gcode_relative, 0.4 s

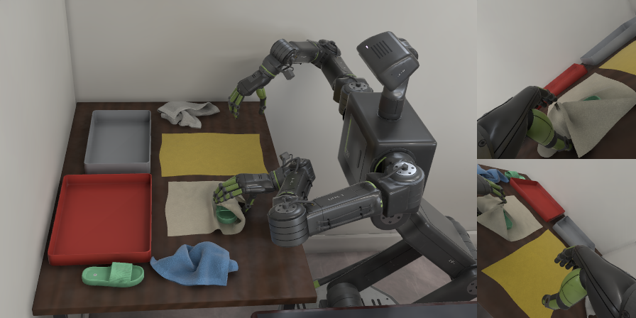R 359 -304 955, 1 0 -100, 98 22 1, 69, tips 15 5 124, 21 89 126, 4 89 125, -13 89 121, -27 92 108. L 442 13 841, 52 1 -85, -85 1 -52, 85, tips 15 1 125, 21 -97 126, 4 -99 125, -13 -99 122, -28 -99 105. Base. Camera 640 1390 1935, -12 -82 -56, -99 11 6

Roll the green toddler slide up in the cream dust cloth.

T1 G91 G1 X0.0 Y0.0 Z0.0 A0.0 B0.0 C0.0 S69.5
T2 G91 G1 X1.0 Y0.0 Z-2.3 A0.0 B0.0 C0.0 S45.2
T2 M100 (thumb) 1.5 -24.6 -2.1
T2 M100 (index) -0.2 14.0 0.9
T2 M100 (middle) 0.0 9.4 0.0
T2 M100 (ring) 0.0 3.1 0.0
T2 M100 (little) 0.0 3.1 1.8
